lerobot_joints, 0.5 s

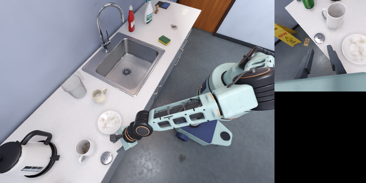R joints -78 60 -38 72 69 26 134, 467 699 1045, 34 53 -78, 85 -53 1, 36. Torso joints 244. Camera 346 700 1710, 24 -42 -87, -87 -50 0
{"j1.pos": -78.2, "j2.pos": 60.4, "j3.pos": -37.6, "j4.pos": 71.7, "j5.pos": 69.0, "j6.pos": 26.3, "j7.pos": 133.8, "grip.pos": 45, "t1.pos": 244.4}

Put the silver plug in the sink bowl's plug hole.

{"j1.pos": -76.0, "j2.pos": 68.4, "j3.pos": -37.9, "j4.pos": 61.2, "j5.pos": 68.0, "j6.pos": 27.5, "j7.pos": 139.1, "grip.pos": 45, "t1.pos": 244.5}
